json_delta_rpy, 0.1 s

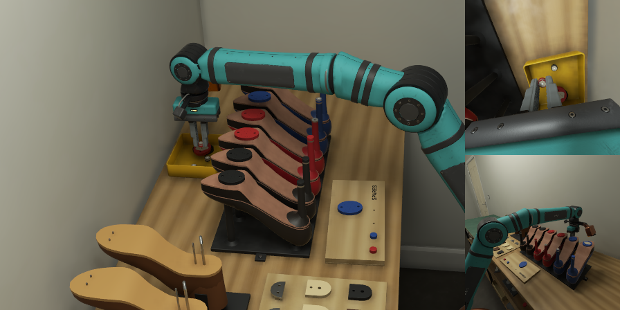R 935 -80 104, 0 0 -100, 99 14 0, 14. Base. Camera 216 1468 1174, 32 -77 -55, -94 -33 -8

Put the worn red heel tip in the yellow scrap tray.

{"arm": {"position": {"x": -0.1, "y": 0.2, "z": -12.2}, "grip": 0.00}}
